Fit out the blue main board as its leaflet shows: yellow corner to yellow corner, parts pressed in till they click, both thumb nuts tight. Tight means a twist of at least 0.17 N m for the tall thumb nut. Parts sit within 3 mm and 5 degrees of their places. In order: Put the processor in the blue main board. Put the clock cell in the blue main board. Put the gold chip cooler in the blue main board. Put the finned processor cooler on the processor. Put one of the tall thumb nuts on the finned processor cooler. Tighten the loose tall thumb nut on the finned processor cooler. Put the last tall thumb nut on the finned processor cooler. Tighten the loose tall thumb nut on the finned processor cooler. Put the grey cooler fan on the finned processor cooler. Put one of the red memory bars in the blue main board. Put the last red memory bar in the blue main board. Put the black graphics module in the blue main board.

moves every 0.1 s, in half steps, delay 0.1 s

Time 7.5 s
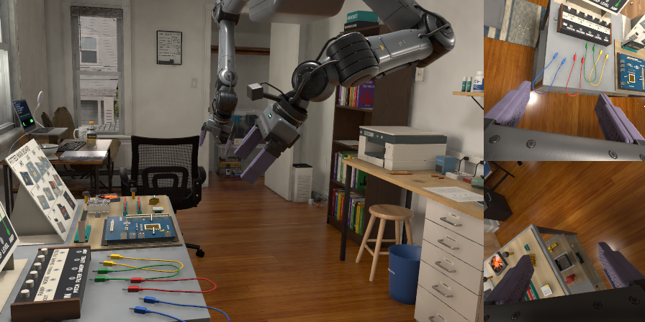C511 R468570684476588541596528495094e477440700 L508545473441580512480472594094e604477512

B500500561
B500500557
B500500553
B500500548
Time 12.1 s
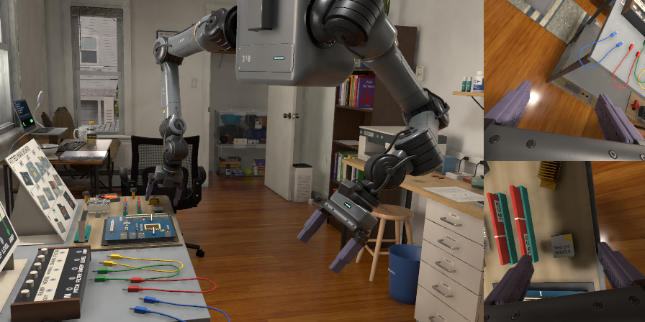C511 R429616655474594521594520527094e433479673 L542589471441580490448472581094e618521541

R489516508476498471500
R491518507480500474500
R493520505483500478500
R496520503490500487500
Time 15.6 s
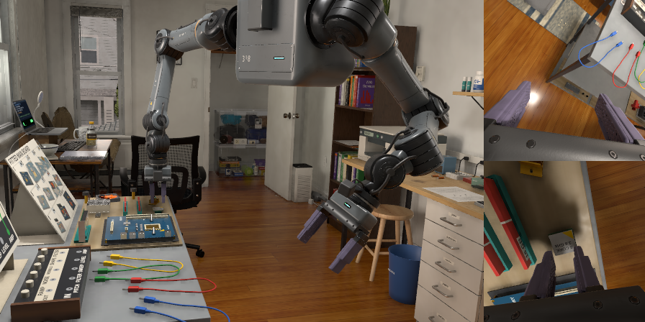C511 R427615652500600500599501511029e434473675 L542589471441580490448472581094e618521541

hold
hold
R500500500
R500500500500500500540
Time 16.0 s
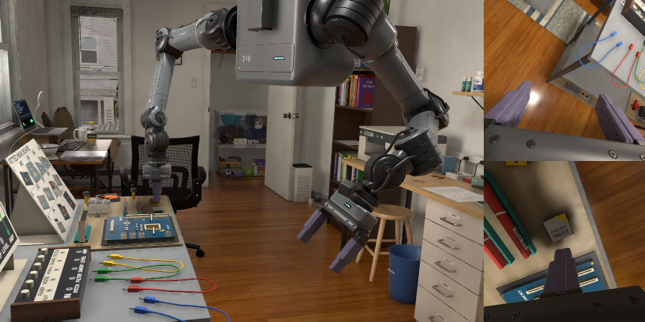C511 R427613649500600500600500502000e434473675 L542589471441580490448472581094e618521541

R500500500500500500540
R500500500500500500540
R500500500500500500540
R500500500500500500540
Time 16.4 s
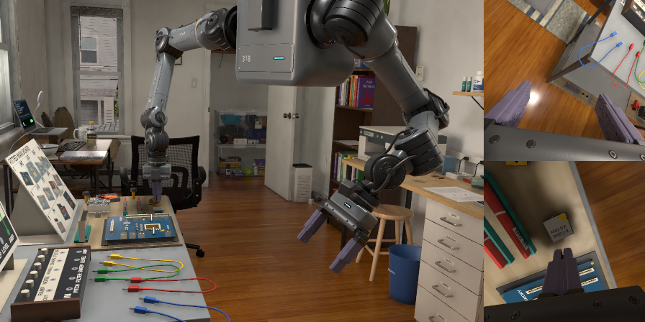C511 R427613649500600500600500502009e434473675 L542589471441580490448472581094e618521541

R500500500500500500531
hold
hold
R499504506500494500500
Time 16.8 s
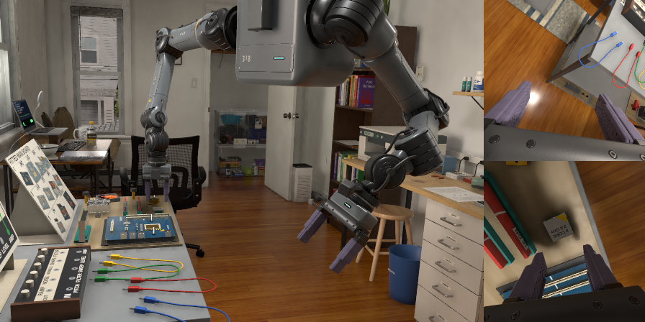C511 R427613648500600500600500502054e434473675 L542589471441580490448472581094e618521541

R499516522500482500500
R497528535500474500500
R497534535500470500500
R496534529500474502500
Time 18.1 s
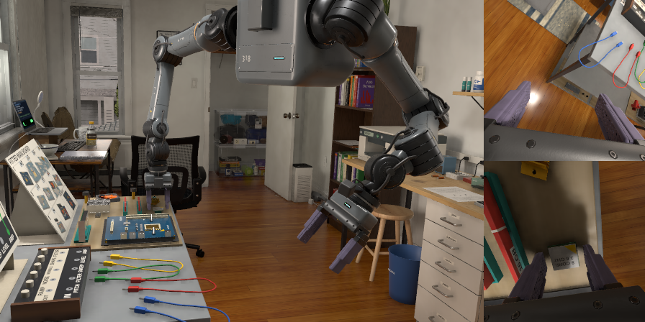C511 R426623657500600500597500525054e433480673 L542589471441580490448472581094e618521541

hold
R500500500500500500460
R500500500500500500490
R500500500500500500490
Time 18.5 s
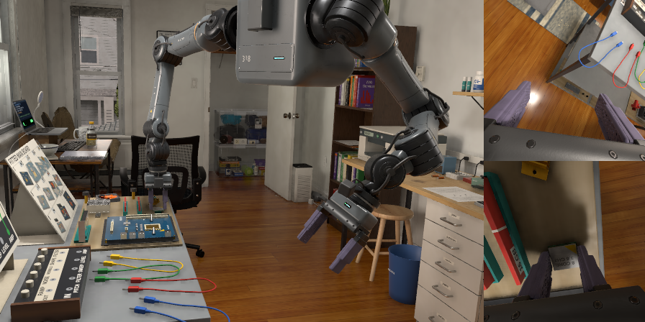C511 R426623657500600500597500525039e433480673 L542589471441580490448472581094e618521541

R500500500500500500490
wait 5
R501474494500504500500
R502452484500514500500
R502450457500536500500
R507460429500558498500
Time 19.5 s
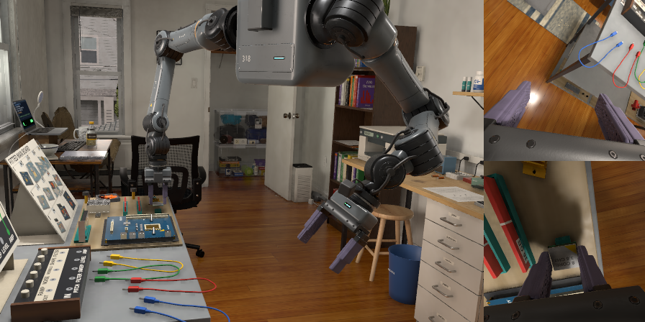C511 R426616654500600500599500517039e434475674 L542589471441580490448472581094e618521541

R509476414500568498500
R509490414500570500500
R511498414500570500500
R509500414500570500500
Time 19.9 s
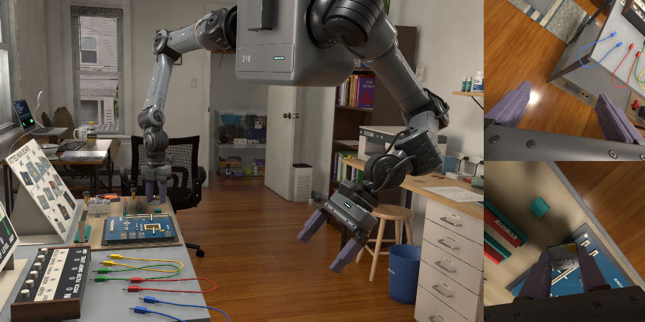C511 R428612636500600500594500466039e433475674 L542589471441580490448472581094e618521541

R507500414500570500500
R509500416500570498500
R509504416500570498500
R507508418500566500500e476546459
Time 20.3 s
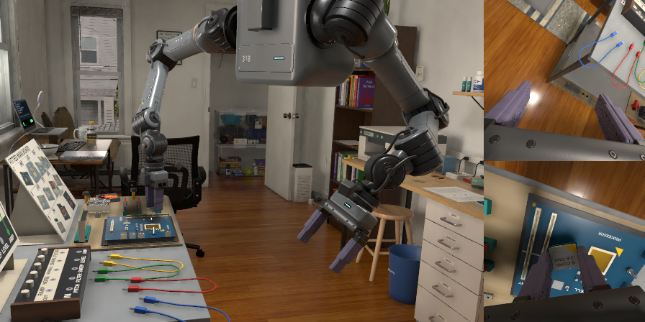C511 R430612617500600500563500422039e429484668 L542589471441580490448472581094e618521541

R507516429500558500500
R505524443500546500500
R506526469500528500500
R502524488500512500500
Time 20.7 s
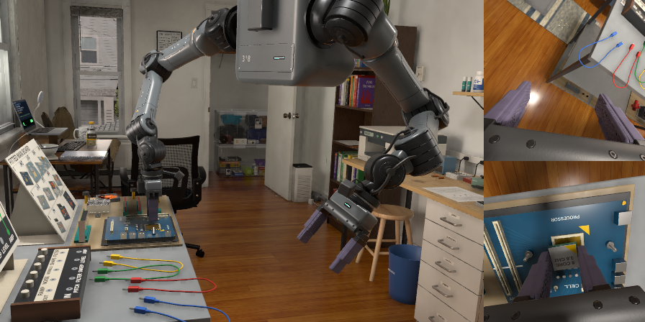C511 R432616602500600500528500404039e425494659 L542589471441580490448472581094e618521541

R500514498500504500500
hold
hold
R500504500
R500510500
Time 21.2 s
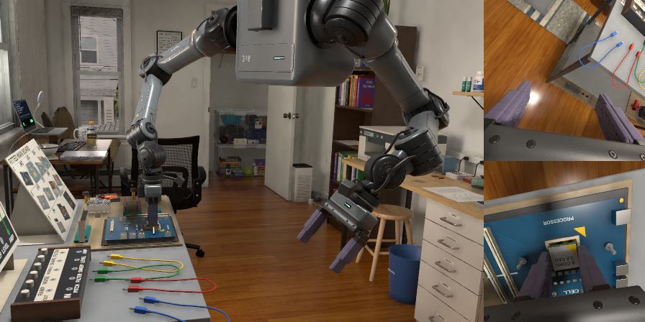C511 R432619602500600500525500403039e425497657 L542589471441580490448472581094e618521541

R500512500
R500510500
R500506500
R500506500
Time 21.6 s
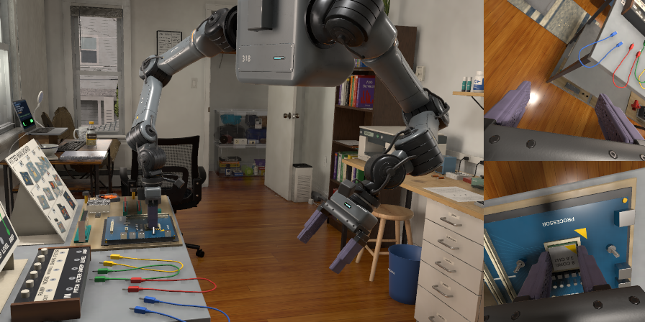C511 R432621602500600500525500403039e425499657 L542589471441580490448472581094e618521541

hold
hold
R500500500
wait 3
R500500500500500500510
R500500500500500500506
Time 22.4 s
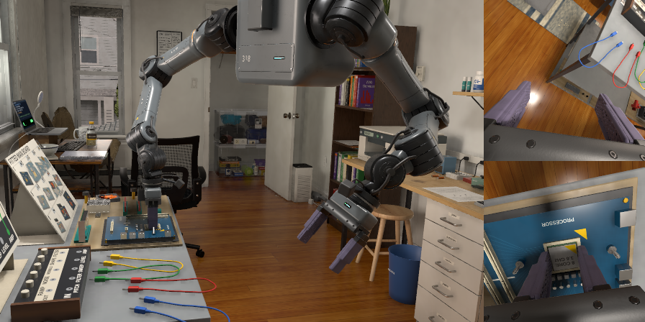C511 R432621602500600500525500403039e425499656 L542589471441580490448472581094e618521541

hold
hold
hold
hold
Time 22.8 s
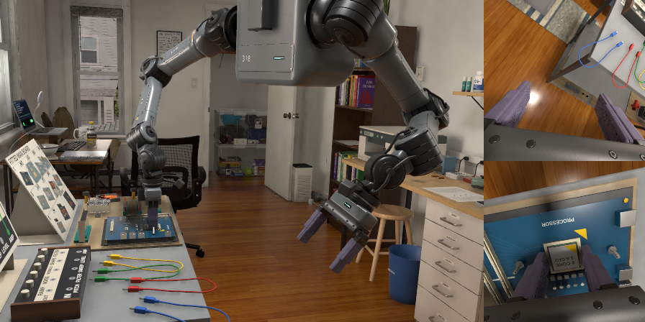C511 R432621602500600500525500403045e425499656 L542589471441580490448472581094e618521541

hold
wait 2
R499476504500498500500
R496452515502494502500
R490444550511480509500
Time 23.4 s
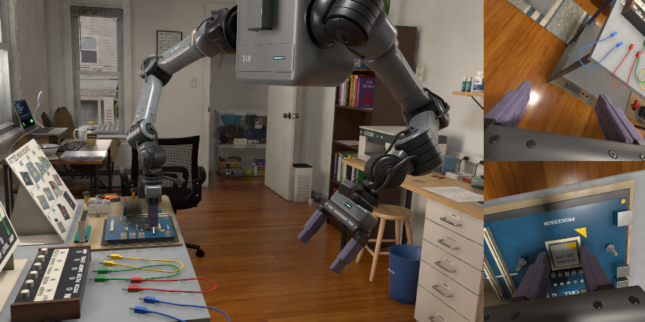C511 R432618602500600500527500404045e425497657 L542589470441580490448472581094e618521541

R487448582520466513500
R483464603528456514500
R481484612532452514500
R481494614532452510500
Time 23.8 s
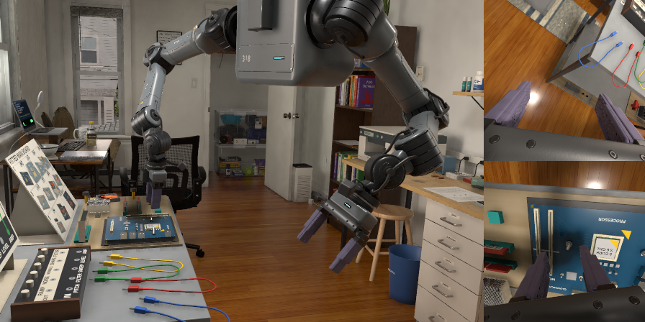C511 R428608621488598515551519416045e427487665 L542589471441580490448472581094e618521541

R483498615531454506500
R481498616531454502500
R481498614528454500500
R483498613526454495500
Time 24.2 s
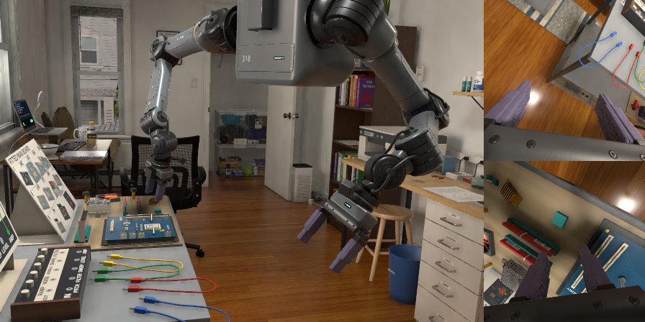C511 R424608646476592531575538446045e431481671 L542589471441580490448472581094e618521541

R485498613523454491500
R484498609520454487500
R486500607518456485500
R486502609516456484500
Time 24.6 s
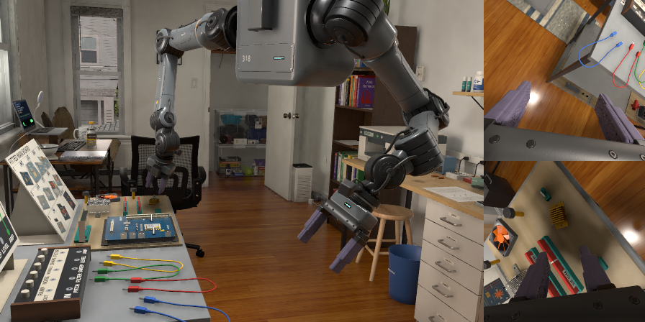C511 R420607674471588537592536486045e435472676 L542589471441580490448472581094e618521541

R486506605514458482500
R488514588512464484500
R491520568509470489500
R496522543505482493500
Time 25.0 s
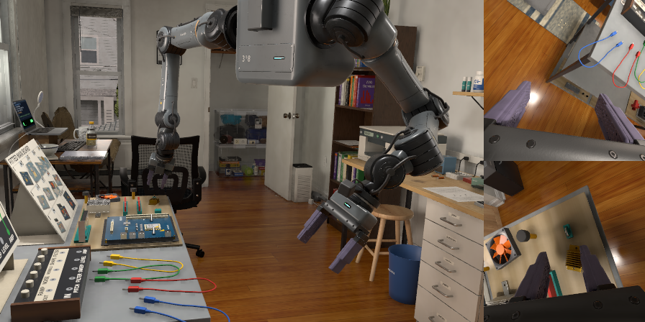C511 R417610693470588537596526513045e436470677 L542589471441580490448472581094e618521541

R499520520503492496500
R499512504
R500504500500500500500
hold
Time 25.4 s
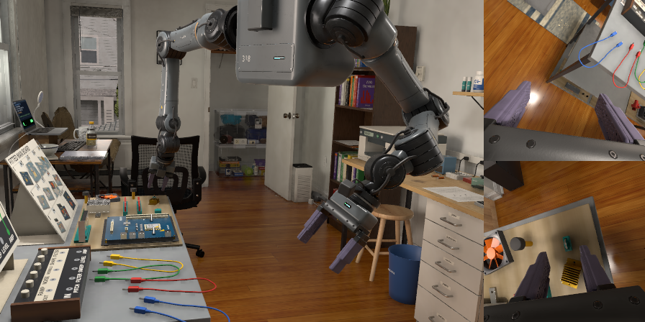C511 R417613697471588537595523520045e436474676 L542589471441580490448472581094e618521541

hold
R497508504491498491477
R495514509479494481500
R492514513475494477500
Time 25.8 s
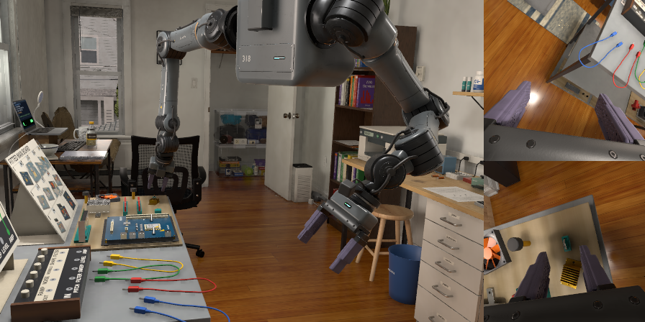C511 R416615698476592530596518520045e436474676 L542589471441580490448472581094e618521541

R493516511471494476500
R493518509468492474500
R493516511471492476500
R495520511477494481500
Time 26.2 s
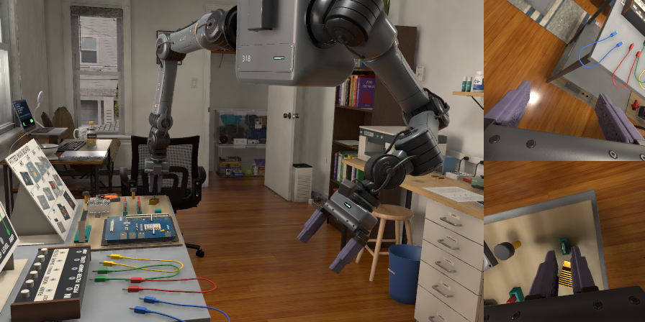C511 R415618700491599510597506523022e435476676 L542589471441580490448472581094e618521541

R499526506484496486500
R500526500491498493500
R500518500
R500510502
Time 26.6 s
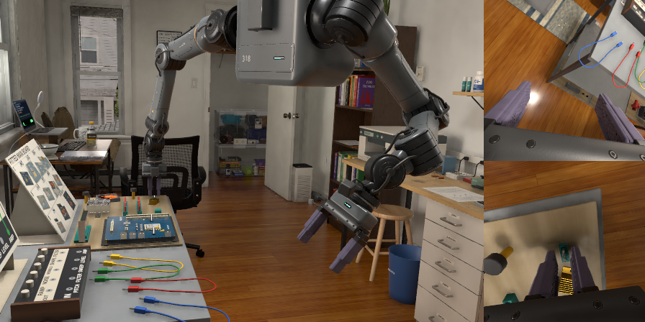C511 R414623701500600500597500525022e435484673 L542589471441580490448472581094e618521541

hold
R500502500
hold
hold
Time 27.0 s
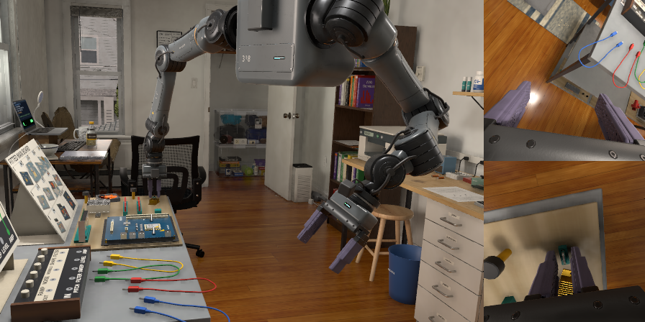C511 R414624702500600500597500525022e435486673 L542589471441580490448472581094e618521541

hold
R498500500500500500478
hold
R500500500
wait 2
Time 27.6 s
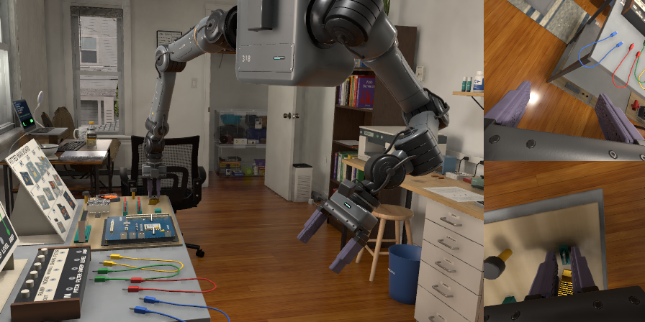C511 R414624702500600500597500525020e435486673 L542589471441580490448472581094e618521541

hold
hold
hold
R500480498
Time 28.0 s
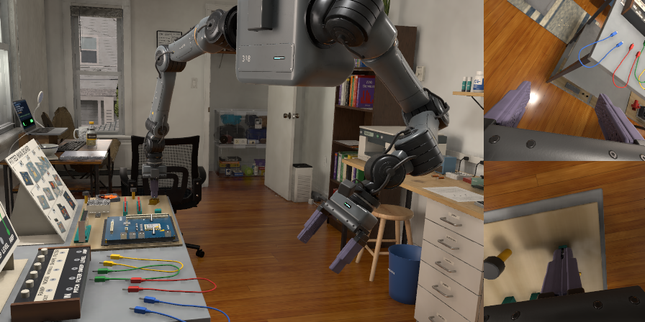C511 R414624702500600500597500525002e435486673 L542589471441580490448472581094e618521541

R500462488
R499460460
R498468426498500498500
R499478403
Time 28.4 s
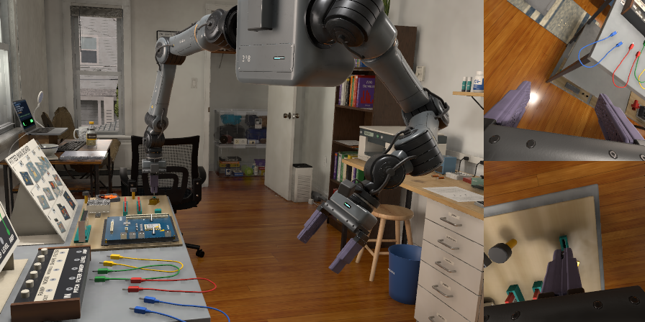C511 R414618698499600500597501525002e435478675 L542589471441580490448472581094e618521541

R498486395498500498500
R500492393
R500494395498500500500
R498494395
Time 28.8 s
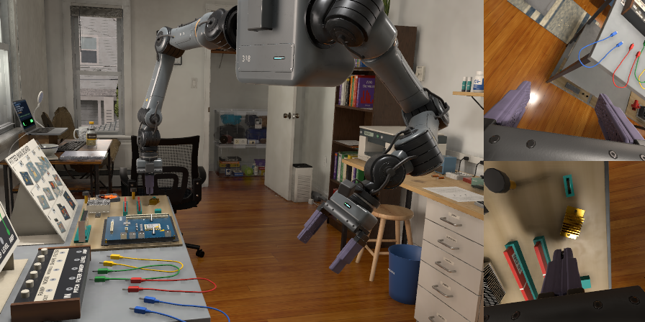C511 R414614675500600499597500525002e435471676 L542589471441580490448472581094e618521541

R498494395498500498500
R500494395498500498500
R500494393496500499500
R500496395
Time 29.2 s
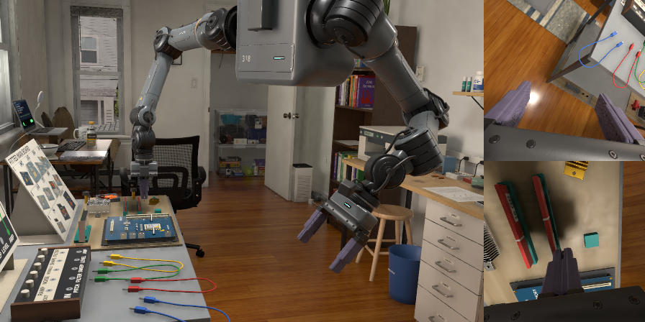C511 R414613652500600497597500525002e433473674 L542589471441580490448472581094e618521541

R498494395
R498494395e476530473
R498494395498500500500
R496494394
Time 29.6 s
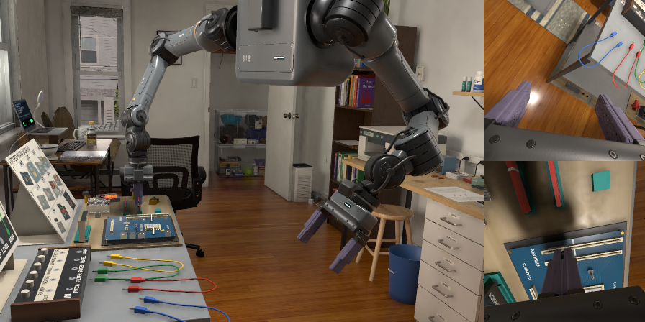C511 R414611625501600496597500525002e428481668 L542589471441580490448472581094e618520541

R503496399498500498500
R500498397
R499502403
R497508416498500500500
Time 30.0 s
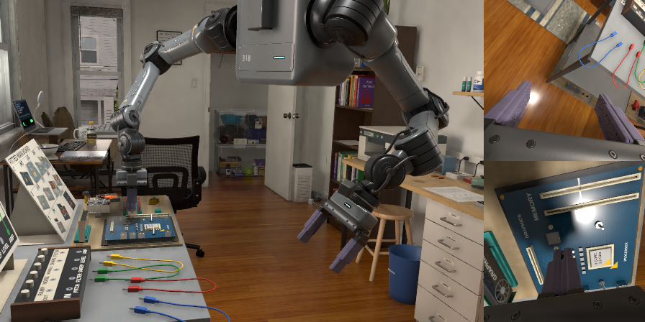C511 R414610605501600494597500525002e424488661 L542589471441580490448472581094e618521541

R499516434
R501520462
R500518484e491512481
R500512498
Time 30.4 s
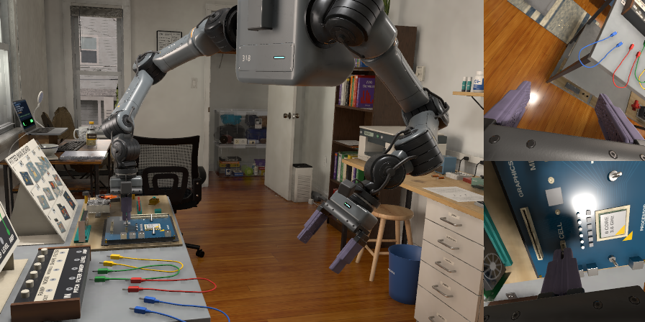C511 R414613590501600493597500525002e421496652 L542589470441580490448472581094e618521541

hold
hold
hold
R500504500500502500500
R500510500
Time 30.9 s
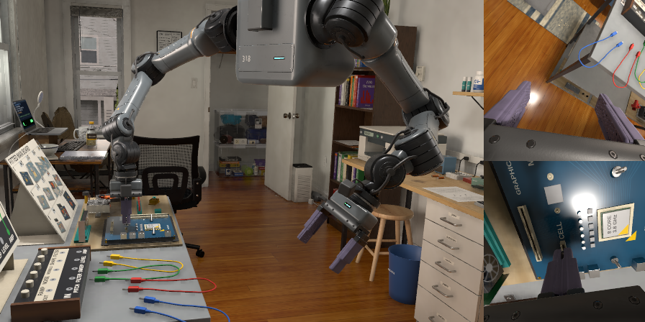C511 R414615590501600493597500525002e420496651 L542589471441580490448472581094e618521541

R500512500
R500510502
R500508502
R500508500
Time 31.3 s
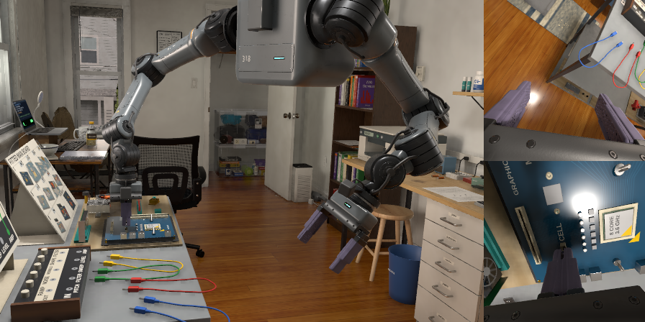C511 R414617590501600493597500524002e420497650 L542589471441580490448472581094e618521541

R500510500500500498500
R500510500
R500510500
hold
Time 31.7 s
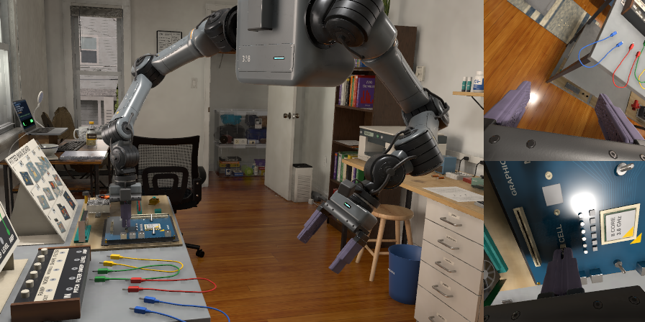C511 R414618590502600493597499524002e420498650 L542589471441580490448472581094e618521541

hold
R502510500
R502512500
R502514500
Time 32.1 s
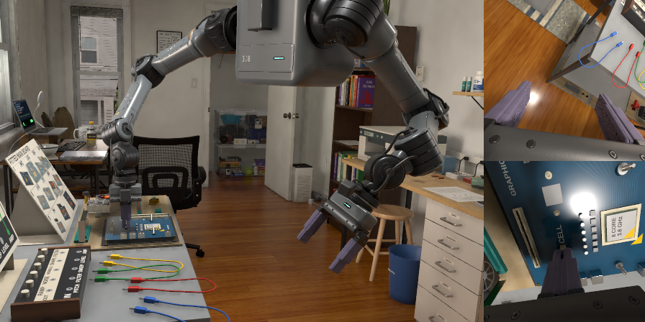C511 R414619590502600493597500524002e420498650 L542589471441580490448472581094e618521541

R502512500
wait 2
R502508500
R500504500
R500500500
R500498500
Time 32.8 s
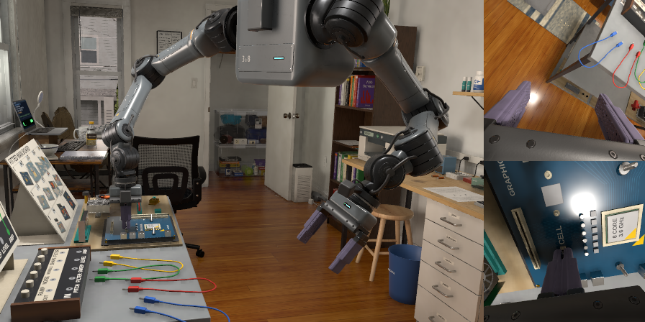C511 R414620590502600493597499524002e420499649 L542589471441580490448472581094e618521541

hold
hold
R500498500500500500512
hold
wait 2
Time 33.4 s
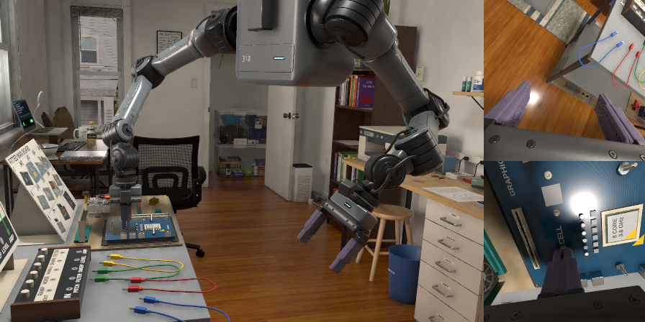C511 R414619590502600493597500524004e420499649 L542589471441580490448472581094e618521541

hold
hold
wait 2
R501480506500498502532
R502460518501494506500
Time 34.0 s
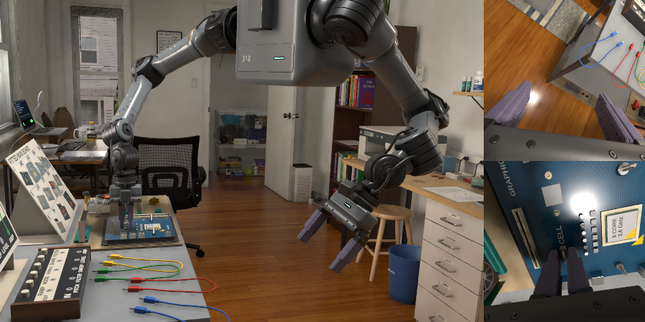C511 R414619590502600493597500524014e420499650 L542589471441580490448472581094e618521541

R501462554506484517500
R502476589512472527500
R504490606514466530500
R503498611516464532500
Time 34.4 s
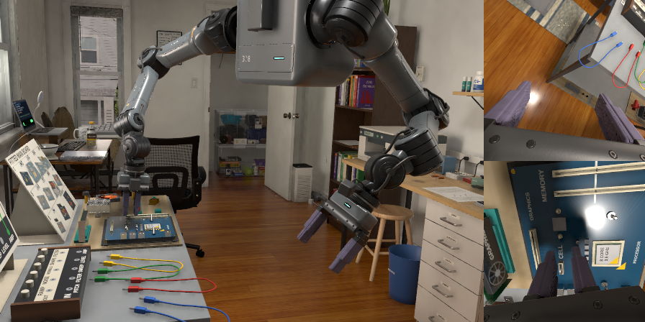C511 R414612604487599498591512540031e423491659 L542589471441580490448472581094e618521541

R505502610518464530500
R504502608518466526500
R505502610519466524500
R505502612521466519500
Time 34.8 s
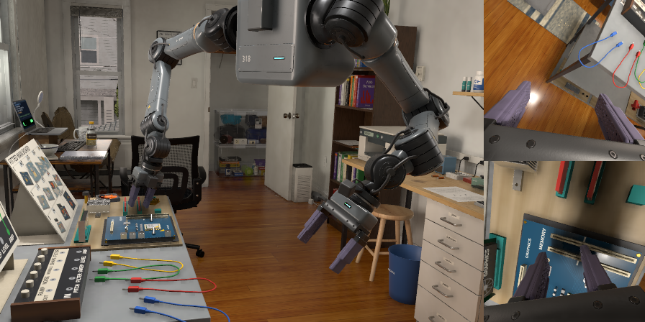C511 R415612629466594505573523564046e430482670 L542589471441580490448472581094e618521541

R507504610520466513500
R508504608519466510500
R508504608517468506500
R510506606516468502500
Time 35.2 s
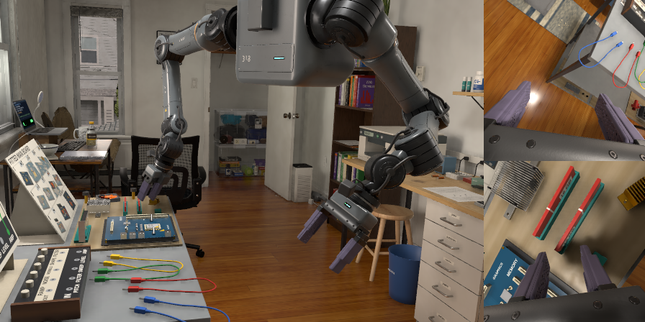C511 R416612653456589509552517584046e434478674 L542589471441580490448472581094e618521541

R510504606518468500500
R511504601516468498500
R510504589514472498500
R508504574512478498500
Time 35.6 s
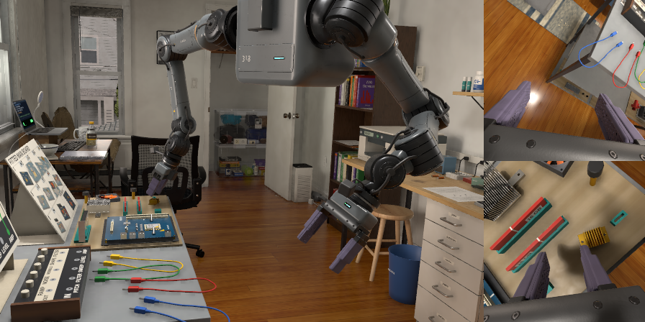C511 R419613679454588509527504596046e436477676 L542589471441580490448472581094e618521541

R507504550508484499500
R504502530506490499500
R502500514
hold
